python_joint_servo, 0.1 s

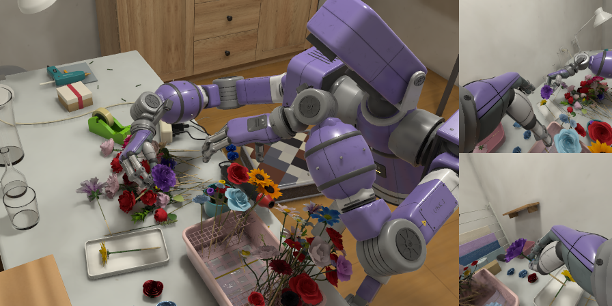R joints 33 61 13 96 120 -54 -4, 519 -330 910, 13 83 -55, 96 2 26, 1, tips 15 37 124, 24 54 125, 6 53 126, -10 41 64. L joints 117 7 -54 114 61 -88 56, 425 -161 1051, 0 -30 -95, -73 66 -20, 96, tips 15 12 123, 21 -106 124, 4 -106 125, -13 -107 122. Torso joints 303. Base. Camera 1058 392 1737, -58 -52 -63, -70 71 6
right.servo_j([0.583, 1.072, 0.230, 1.670, 2.098, -0.942, -0.067])
right.gripper.move(0.001)
right.move_thumb(0.015, 0.037, 0.124)
right.move_index(0.024, 0.054, 0.125)
right.move_middle(0.006, 0.053, 0.126)
right.move_ring(-0.010, 0.041, 0.064)
left.servo_j([2.037, 0.126, -0.942, 1.988, 1.063, -1.542, 0.982])
left.gripper.move(0.096)
left.move_thumb(0.015, 0.012, 0.123)
left.move_index(0.021, -0.106, 0.124)
left.move_middle(0.004, -0.106, 0.125)
left.move_ring(-0.013, -0.107, 0.122)
torso.move(0.303)
base.move(0.000, 0.000, 0.000)

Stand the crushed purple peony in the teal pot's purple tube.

right.servo_j([0.430, 1.061, 0.364, 1.783, 2.101, -0.837, 0.101])
right.gripper.move(0.000)
right.move_thumb(0.015, 0.039, 0.123)
right.move_index(0.024, 0.053, 0.125)
right.move_middle(0.006, 0.052, 0.125)
